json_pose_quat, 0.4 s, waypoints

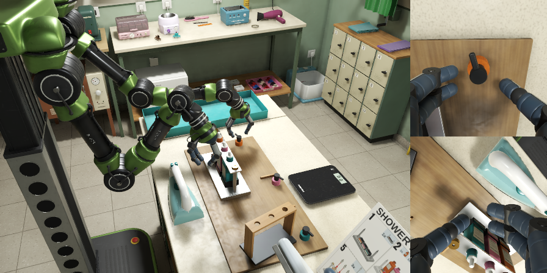R 461 -302 253, 0 0 -100, -75 66 0, 20, tips 0 -19 145, 12 18 147, -12 18 147. L 716 36 81, 0 0 -100, 99 -11 0, 48, tips 0 33 145, 12 -32 147, -12 -32 147. Base. Camera 236 -1160 1006, 21 78 -59, 96 -28 -3
{"right": {"position": [0.461, -0.302, 0.253], "rotation": [0.000, -0.413, 0.911, -0.001], "gripper": 0.020, "thumb": [0.000, -0.019, 0.145], "index": [0.012, 0.018, 0.147], "middle": [-0.012, 0.018, 0.147]}, "left": {"position": [0.716, 0.036, 0.081], "rotation": [0.001, -0.744, -0.668, 0.002], "gripper": 0.048, "thumb": [0.000, 0.033, 0.145], "index": [0.012, -0.032, 0.147], "middle": [-0.012, -0.032, 0.147]}, "base": [0.000, 0.000, 0.000]}

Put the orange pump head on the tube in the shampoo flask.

{"right": {"position": [0.461, -0.302, 0.252], "index": [0.012, 0.019, 0.146]}, "left": {"position": [0.718, 0.035, 0.028], "rotation": [0.001, -0.745, -0.668, 0.002]}}
